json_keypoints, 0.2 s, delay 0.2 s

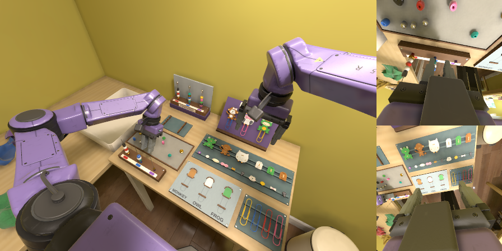R 488 39 287, 0 0 -100, 0 -100 0, 94. L 369 404 71, -42 -1 -91, 2 -100 0, 25. Base. Camera 117 42 653, 57 36 -74, 53 -85 0
{"right": {"points": [487.4, 38.9, 406.5, 487.7, 95.9, 286.5, 487.4, -18.1, 286.5]}, "left": {"points": [419.5, 404.8, 179.8, 369.1, 381.1, 71.2, 368.2, 426.0, 71.1]}, "base": [0.0, 0.0, 0.000]}

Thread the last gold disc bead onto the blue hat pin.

{"right": {"points": [487.5, 38.5, 406.4, 487.7, 95.6, 286.4, 487.5, -18.4, 286.4]}, "left": {"points": [485.5, 335.9, 155.0, 435.3, 312.2, 46.2, 434.5, 357.2, 46.1]}, "base": [-0.1, 0.0, 0.000]}
